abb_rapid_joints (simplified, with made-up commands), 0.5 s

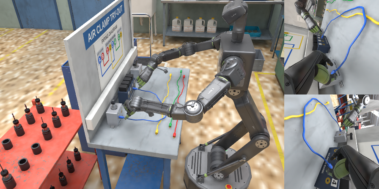R joints 62 26 -69 81 65 -44 -49, 612 -28 78, 56 -3 -83, 6 100 1, 15, tips 14 26 124, 15 69 125, 7 43 73, -10 40 66, -21 39 59. L joints 57 51 -57 69 106 -54 -100, 611 314 78, 54 1 -84, -3 100 0, 15, tips 15 -25 124, 15 -68 125, 7 -43 73, -10 -41 63, -21 -40 57. Torso joints 467. Base. Camera 221 1417 996, 21 -81 -55, -97 -23 -4
T_ROB_R: MoveAbsJ [61.6,25.7,-68.6,80.6,64.8,-44.4,-49.3], v10, fine, tool0;
T_ROB_R: g_MoveTo 15.3;
T_ROB_R: Set_thumb [14.5,25.6,124.0];
T_ROB_R: Set_index [14.9,68.8,124.7];
T_ROB_R: Set_middle [6.6,43.0,73.1];
T_ROB_R: Set_ring [-9.7,40.4,65.6];
T_ROB_R: Set_little [-21.0,39.2,58.7];
T_ROB_L: MoveAbsJ [57.1,51.4,-57.4,68.8,106.1,-54.3,-100.3], v10, fine, tool0;
T_ROB_L: g_MoveTo 15.2;
T_ROB_L: Set_thumb [14.5,-25.4,124.3];
T_ROB_L: Set_index [14.8,-68.4,125.4];
T_ROB_L: Set_middle [6.7,-42.7,72.8];
T_ROB_L: Set_ring [-9.9,-41.2,63.2];
T_ROB_L: Set_little [-21.3,-39.8,57.3];
Set_torso [466.9];
Set_base [0.0,0.0,0.0];

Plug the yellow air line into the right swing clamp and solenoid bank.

T_ROB_R: MoveAbsJ [56.9,37.0,-64.7,102.3,41.8,-55.1,-16.6], v200, fine, tool0;
T_ROB_R: g_MoveTo 13.9;
T_ROB_R: Set_thumb [14.5,26.1,124.1];
T_ROB_R: Set_index [15.3,66.6,125.9];
T_ROB_R: Set_middle [6.5,42.6,73.7];
T_ROB_R: Set_ring [-9.9,40.6,65.8];
T_ROB_R: Set_little [-20.7,39.2,58.6];
T_ROB_L: MoveAbsJ [55.9,64.6,-63.3,95.8,79.1,-39.4,-51.8], v300, fine, tool0;
T_ROB_L: g_MoveTo 13.8;
T_ROB_L: Set_thumb [14.8,-26.5,124.3];
T_ROB_L: Set_index [14.8,-66.4,125.4];
T_ROB_L: Set_middle [5.7,-43.6,74.4];
T_ROB_L: Set_ring [-9.9,-40.2,65.6];
T_ROB_L: Set_little [-21.2,-39.7,58.9];
Set_base [-0.3,0.0,0.0];
